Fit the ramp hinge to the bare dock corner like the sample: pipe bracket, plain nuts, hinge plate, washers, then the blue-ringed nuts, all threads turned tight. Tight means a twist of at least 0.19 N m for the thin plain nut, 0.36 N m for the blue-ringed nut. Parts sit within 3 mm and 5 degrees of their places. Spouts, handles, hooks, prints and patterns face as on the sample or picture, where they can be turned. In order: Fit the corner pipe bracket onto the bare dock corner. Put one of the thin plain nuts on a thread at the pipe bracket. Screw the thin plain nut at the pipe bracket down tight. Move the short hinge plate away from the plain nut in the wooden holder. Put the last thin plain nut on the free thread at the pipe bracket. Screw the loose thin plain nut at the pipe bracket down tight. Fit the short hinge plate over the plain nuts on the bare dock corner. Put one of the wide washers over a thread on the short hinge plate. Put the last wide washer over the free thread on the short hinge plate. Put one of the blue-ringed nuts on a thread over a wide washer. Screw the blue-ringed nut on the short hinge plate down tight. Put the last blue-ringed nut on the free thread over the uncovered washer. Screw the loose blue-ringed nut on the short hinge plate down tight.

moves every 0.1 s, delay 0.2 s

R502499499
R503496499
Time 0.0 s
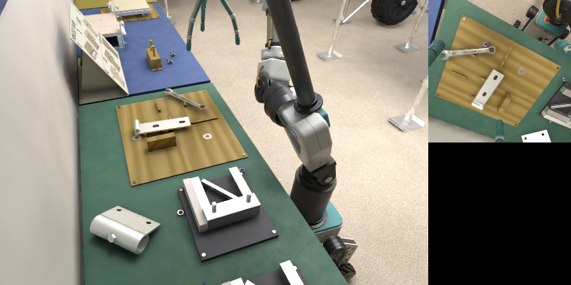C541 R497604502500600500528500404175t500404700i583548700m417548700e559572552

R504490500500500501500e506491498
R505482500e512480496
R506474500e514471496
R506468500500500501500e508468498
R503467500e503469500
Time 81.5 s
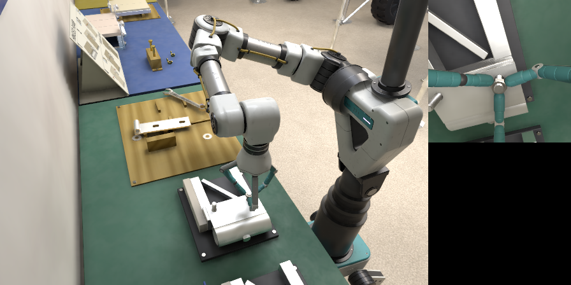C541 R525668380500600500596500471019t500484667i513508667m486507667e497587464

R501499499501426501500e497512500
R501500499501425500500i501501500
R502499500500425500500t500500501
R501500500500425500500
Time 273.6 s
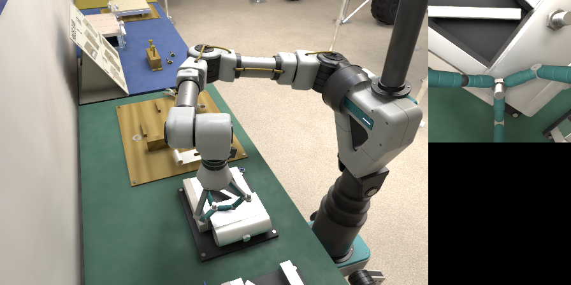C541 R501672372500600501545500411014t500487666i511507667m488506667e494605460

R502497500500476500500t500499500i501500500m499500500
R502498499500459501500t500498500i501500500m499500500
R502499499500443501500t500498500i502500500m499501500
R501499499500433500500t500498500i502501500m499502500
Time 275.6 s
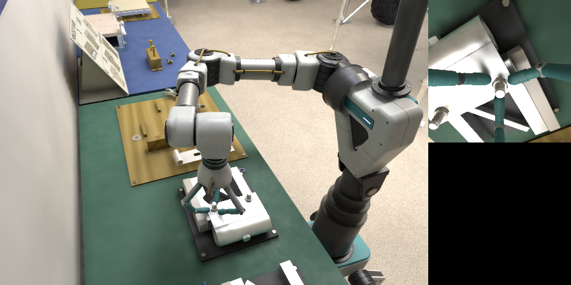C541 R501671372500600500411500545025t500481668i516509667m483509668e494609459

R502499500500426500500
R501499500500425500500
R501499500501425500500
R501499499501430500500
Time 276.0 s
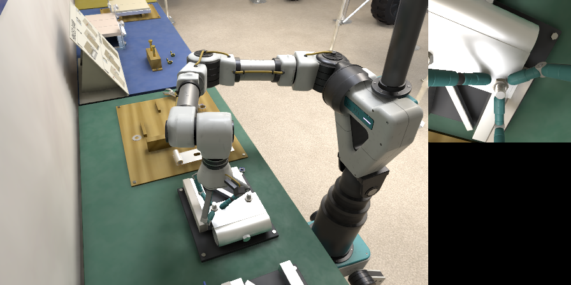C541 R501671372500600500409500459025t500481668i516509667m483509668e494610460

R501499499500451500500
R501499499500474500500
hold
hold
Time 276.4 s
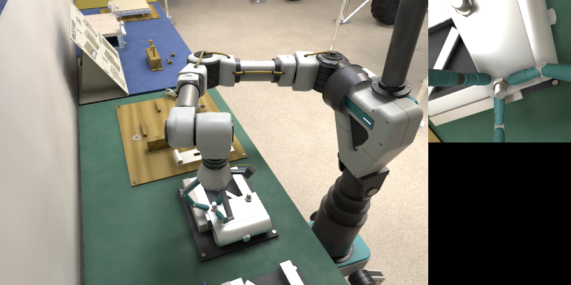C541 R501671372500600500452500412025t500481668i516509667m483509668e494610460

hold
R501498499500503500500t500503500i498499501m503499500
R501498499500509500500t500505500i496498501m505498500
R501498499500524500500t500505500i496498500m505497500
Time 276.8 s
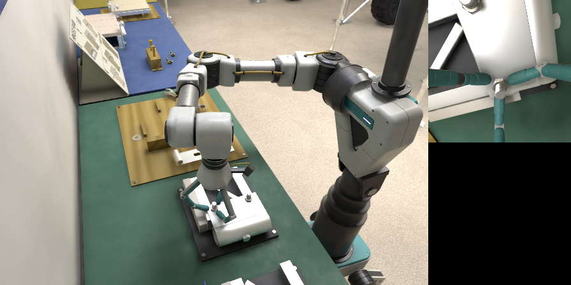C541 R501671372500600500453500412024t500482668i516509667m484509668e494610459

R501499499500541500500t500505500i495497500m505497500
R501499499500555500500t500501499i499499499m501499499
R502499499500563500500t500510493i489493492m511493492e500497502
R502499499500567500500t500519486i478488484m521487484
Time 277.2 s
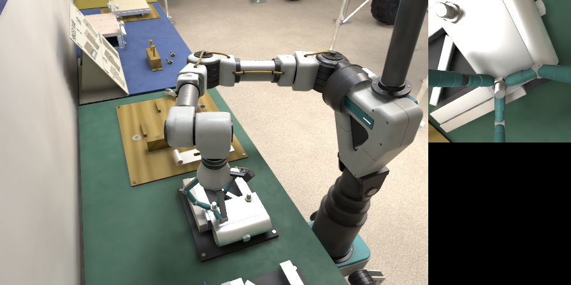C541 R501671372500600500422500438016t500486668i513507669m487508669e494610459

R501499500500568501500t500524482i472484478m528484478
R501498500500568501500t500522484
R501498500500568500500i474482480m529486479
R501497500500568500500t500521486
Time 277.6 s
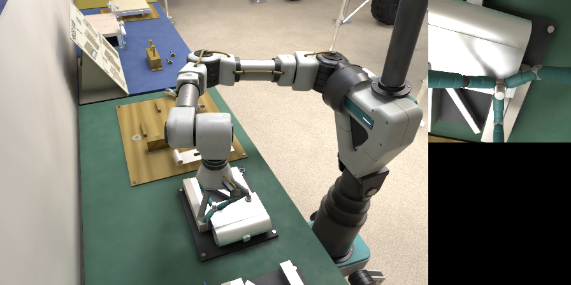C541 R501672371499600500401499513013t500488665i511508667m487506667e494609459

R501497500500569500500
R502497500499569500500
R502497500499568500500
R502497500499568500500i474482479m530487478
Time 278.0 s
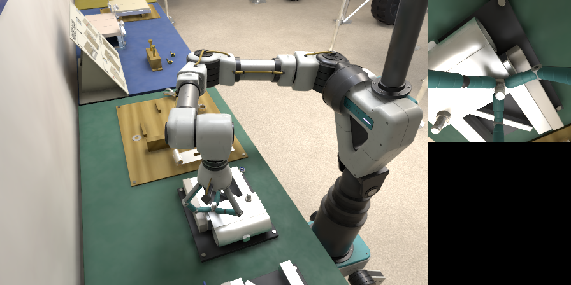C541 R501672371499600501443499582013t500488665i511508667m487506667e494609459

R502497500499568500500e500496502
R502497500499568500500
R502497500499568500500
R502497500500568500500
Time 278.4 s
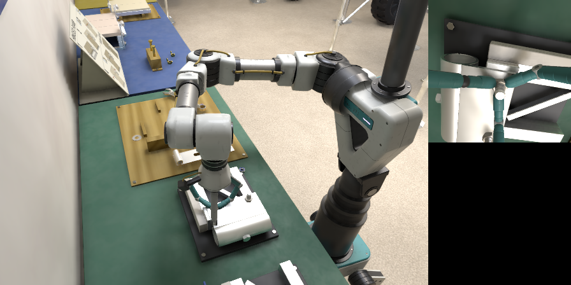C541 R501672372500600500520500598013t500488665i511508667m487506667e494608459

R502497500500568501500
R502497500500568501500
R502497500499569501500
R502497500499569501500t500521487i475481479m531488478
